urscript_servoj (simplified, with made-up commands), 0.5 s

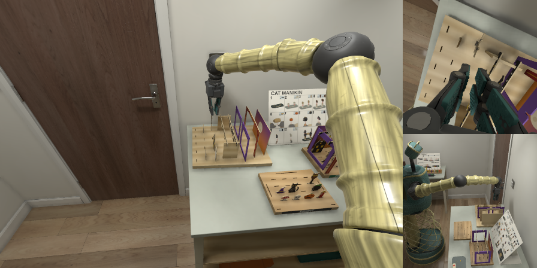R joints 116 24 46 68 -54 -73 28, 933 -212 191, -1 0 -100, 1 -100 0, 13. Torso joints 609. Base. Camera 136 -15 671, 78 -13 -61, -16 -99 0
servoj([2.0308, 0.4202, 0.8025, 1.1921, -0.9360, -1.2709, 0.4912])
rq_move(225)
set_torso([0.609])
set_base([0.000, 0.000, 0.0000])

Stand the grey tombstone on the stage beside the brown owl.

servoj([1.8898, 0.2803, 0.8071, 0.9590, -0.9039, -1.2536, 0.5633])
set_base([0.000, 0.000, -0.0002])
